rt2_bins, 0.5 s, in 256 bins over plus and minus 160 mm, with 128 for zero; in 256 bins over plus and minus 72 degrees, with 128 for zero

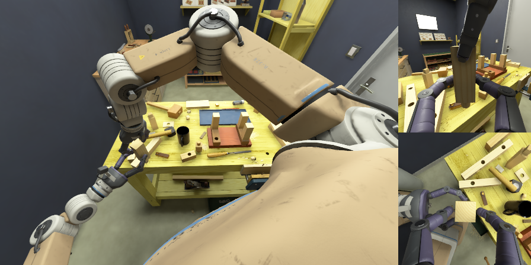R 464 -63 1158, 32 11 -94, 31 -95 -1, 45, tips 0 -31 146, 0 31 147. L 465 -56 1100, 31 -95 0, -95 -31 0, 31, tips 0 24 145, 0 -23 146. Base. Head -40 48. Camera 77 -51 1573, 51 -43 -74, -64 -77 0

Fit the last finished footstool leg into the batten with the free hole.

0 128 128 113 128 128 128 214 128 130 128 128 126 128 128 128 128 128 128 128 222 128 128 128 128 128 128 128 128 128 128 128
